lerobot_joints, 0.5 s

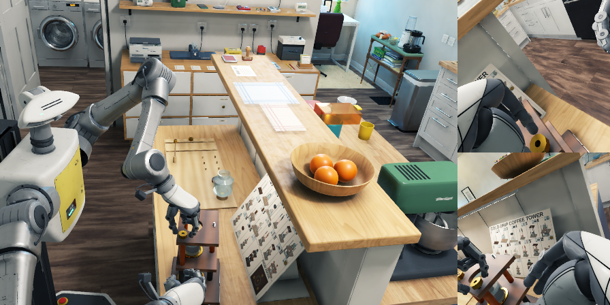R joints 20 69 3 88 -53 78 -169, 524 -361 1090, -29 82 -50, 94 33 0, 19, tips 16 33 134, 25 69 135, 6 68 135, -11 69 131. L joints 133 25 -98 113 85 -63 111, 511 -179 1080, -1 0 -100, -99 15 1, 17, tips 15 -28 135, 16 -74 135, 7 -47 76, -10 -43 71. Torso joints 641. Base. Camera 590 -1080 1888, 3 86 -50, 100 1 8
{"right_j1.pos": 20.2, "right_j2.pos": 69.0, "right_j3.pos": 3.0, "right_j4.pos": 88.1, "right_j5.pos": -52.7, "right_j6.pos": 77.5, "right_j7.pos": -168.9, "right_grip.pos": 18, "right_thumb_x.pos": 15.7, "right_thumb_y.pos": 33.1, "right_thumb_z.pos": 134.1, "right_index_x.pos": 24.8, "right_index_y.pos": 68.6, "right_index_z.pos": 135.5, "right_middle_x.pos": 6.5, "right_middle_y.pos": 68.2, "right_middle_z.pos": 134.9, "right_ring_x.pos": -11.3, "right_ring_y.pos": 69.3, "right_ring_z.pos": 131.4, "left_j1.pos": 132.7, "left_j2.pos": 25.1, "left_j3.pos": -98.5, "left_j4.pos": 113.4, "left_j5.pos": 85.2, "left_j6.pos": -62.8, "left_j7.pos": 111.0, "left_grip.pos": 16, "left_thumb_x.pos": 14.7, "left_thumb_y.pos": -27.5, "left_thumb_z.pos": 134.5, "left_index_x.pos": 16.5, "left_index_y.pos": -74.4, "left_index_z.pos": 135.4, "left_middle_x.pos": 7.1, "left_middle_y.pos": -47.0, "left_middle_z.pos": 76.2, "left_ring_x.pos": -10.4, "left_ring_y.pos": -43.4, "left_ring_z.pos": 70.6, "t1.pos": 641.4, "forward.pos": 0.0, "left.pos": 0.0, "turn_left.pos": 0.0}

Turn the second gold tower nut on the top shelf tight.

{"right_j1.pos": 20.2, "right_j2.pos": 69.0, "right_j3.pos": 2.9, "right_j4.pos": 88.3, "right_j5.pos": -52.8, "right_j6.pos": 77.3, "right_j7.pos": -168.7, "right_grip.pos": 19, "right_thumb_x.pos": 16.0, "right_thumb_y.pos": 32.8, "right_thumb_z.pos": 134.2, "right_index_x.pos": 24.6, "right_index_y.pos": 68.5, "right_index_z.pos": 135.7, "right_middle_x.pos": 6.5, "right_middle_y.pos": 68.4, "right_middle_z.pos": 135.0, "right_ring_x.pos": -11.3, "right_ring_y.pos": 69.4, "right_ring_z.pos": 131.4, "left_j1.pos": 137.5, "left_j2.pos": 16.5, "left_j3.pos": -99.0, "left_j4.pos": 104.5, "left_j5.pos": 100.0, "left_j6.pos": -76.4, "left_j7.pos": 129.5, "left_grip.pos": 16, "left_thumb_x.pos": 15.1, "left_thumb_y.pos": -27.5, "left_thumb_z.pos": 134.1, "left_index_x.pos": 16.4, "left_index_y.pos": -74.0, "left_index_z.pos": 135.4, "left_middle_x.pos": 6.2, "left_middle_y.pos": -46.8, "left_middle_z.pos": 79.9, "left_ring_x.pos": -10.3, "left_ring_y.pos": -43.1, "left_ring_z.pos": 71.0, "t1.pos": 641.3, "forward.pos": 0.0, "left.pos": 0.0, "turn_left.pos": 0.0}
